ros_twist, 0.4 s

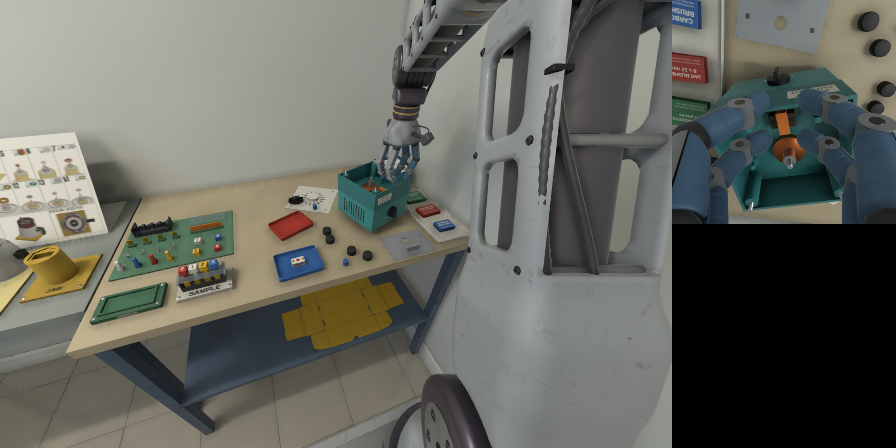R 840 -191 187, -1 0 -100, -20 98 0, 20, tips 18 -18 147, 18 18 147, -18 18 147, -18 -18 147. Base. Head -19 39. Camera 321 162 502, 74 -26 -63, -33 -94 0

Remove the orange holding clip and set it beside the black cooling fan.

twist: {linear: {x: 0.081, y: 0.014, z: -0.004}, angular: {x: 0.01, y: 0.00, z: 0.26}}
gripper: {position: 0.020}
thumb: {thumb_x: 0.000, thumb_y: 0.000, thumb_z: 0.000}
index: {index_x: 0.000, index_y: 0.000, index_z: 0.000}
middle: {middle_x: 0.000, middle_y: 0.000, middle_z: 0.000}
ring: {ring_x: 0.000, ring_y: 0.000, ring_z: 0.000}
cmd_vel: {linear: {x: 0.000, y: 0.000}, angular: {z: 0.000}}
head: {pan: 0.00, tilt: 0.00}
